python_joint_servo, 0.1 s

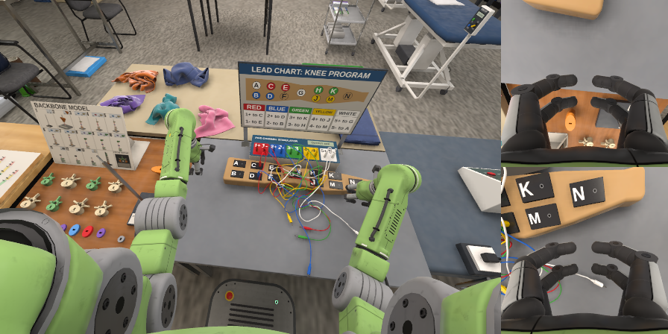R joints 24 -20 59 71 42 -116 115, 489 -362 845, 26 -5 -97, -18 -98 0, 19, tips 18 -18 131, 18 17 131, -18 18 131, -18 -18 131. L joints 10 1 68 32 44 -124 39, 554 279 857, 0 0 -100, -100 -10 0, 19, tips 18 17 130, 18 -18 131, -18 -18 131, -18 17 131. Torso joints 703. Base. Camera 106 9 1539, 57 6 -82, 11 -99 0
right.servo_j([0.419, -0.355, 1.028, 1.231, 0.732, -2.018, 2.016])
right.gripper.move(0.019)
right.move_thumb(0.018, -0.018, 0.131)
right.move_index(0.018, 0.017, 0.131)
right.move_middle(-0.018, 0.018, 0.131)
right.move_ring(-0.018, -0.018, 0.131)
left.servo_j([0.171, 0.011, 1.184, 0.550, 0.759, -2.167, 0.686])
left.gripper.move(0.019)
left.move_thumb(0.018, 0.017, 0.130)
left.move_index(0.018, -0.018, 0.131)
left.move_middle(-0.018, -0.018, 0.131)
left.move_ring(-0.018, 0.017, 0.131)
torso.move(0.703)
base.move(0.000, 0.000, 0.000)

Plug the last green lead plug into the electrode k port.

right.servo_j([0.420, -0.356, 1.029, 1.232, 0.733, -2.018, 2.015])
right.move_middle(-0.018, 0.018, 0.130)
right.move_ring(-0.018, -0.018, 0.130)
left.servo_j([0.066, -0.091, 1.305, 0.540, 0.769, -2.182, 0.933])
left.move_thumb(0.018, 0.018, 0.131)
left.move_ring(-0.018, 0.018, 0.131)
base.move(0.000, 0.000, -0.001)
